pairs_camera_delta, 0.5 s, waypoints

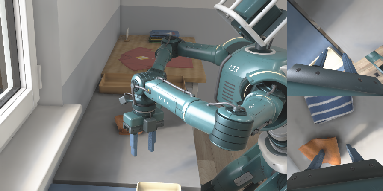R -8 116 1555, -25 89 38, 96 27 0, 71. L -3 159 1166, -3 93 37, 86 -16 48, 48. Base. Camera 1461, 3 -93 -37

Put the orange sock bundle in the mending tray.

R: position x=-11 y=+2 z=+2 rotation rx=+0.5 ry=-2.1 rz=+5.0 grip=-40 | L: position x=+0 y=+0 z=+0 | base forward=+0 left=+0 turn_left=+0.0
